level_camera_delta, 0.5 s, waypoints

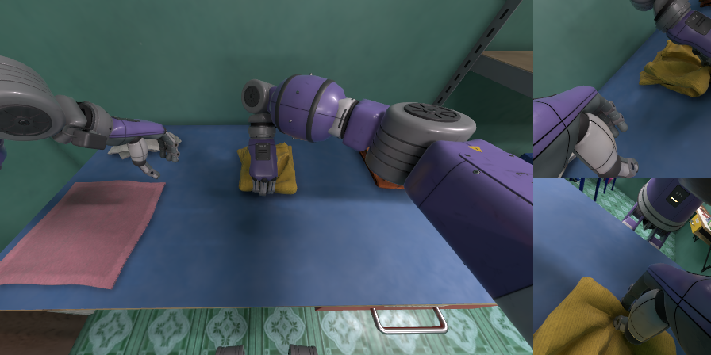R 4 384 307, 0 100 9, 1 9 -100, 0, tips 17 46 121, 20 60 125, 3 56 124, -12 53 122. L -235 286 291, 0 100 1, -34 1 -94, 40, tips 15 -20 124, 21 -74 126, 4 -74 126, -13 -74 122. Base. Head 0 49. Camera 1180, 0 75 66, 100 0 0

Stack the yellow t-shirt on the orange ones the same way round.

R528304520512524504500t504529482i500475489m502491495r500500500 L500500500500500500499t500500500i500500500m500500500r500501500 B500500500
